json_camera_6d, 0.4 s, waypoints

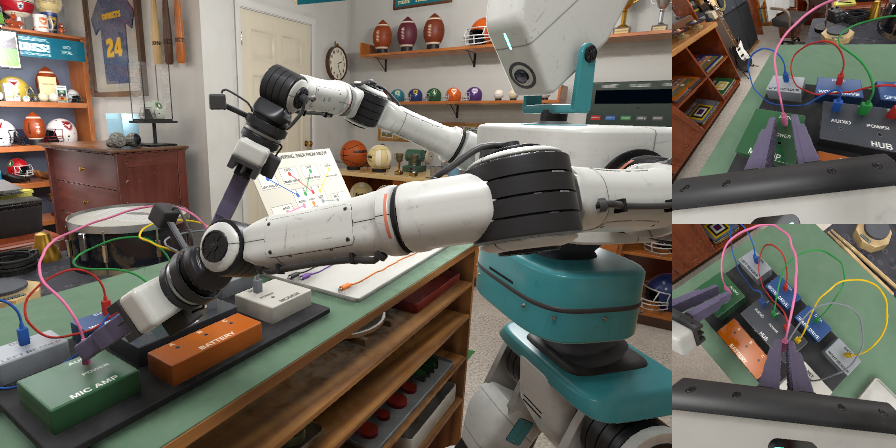R -201 12 755, -46 87 17, -7 -23 97, 9. L -317 158 600, -79 50 36, 28 -22 93, 24. Base. Camera 380, 1 -97 -23
{"right": {"position": [-0.201, 0.012, 0.755], "rotation": [-0.884, -0.437, -0.163, -0.065, -0.230, 0.971], "gripper": 0.009}, "left": {"position": [-0.317, 0.158, 0.600], "rotation": [-0.548, -0.836, -0.035, 0.280, -0.223, 0.934], "gripper": 0.024}, "base": [0.000, 0.000, 0.000]}

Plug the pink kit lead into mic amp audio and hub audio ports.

{"right": {"position": [-0.220, 0.026, 0.733], "rotation": [-0.833, -0.522, -0.183, -0.066, -0.236, 0.970], "gripper": 0.000}, "left": {"position": [-0.272, 0.099, 0.568], "rotation": [-0.586, -0.809, 0.031, 0.341, -0.212, 0.916], "gripper": 0.024}, "base": [0.000, 0.000, 0.000]}
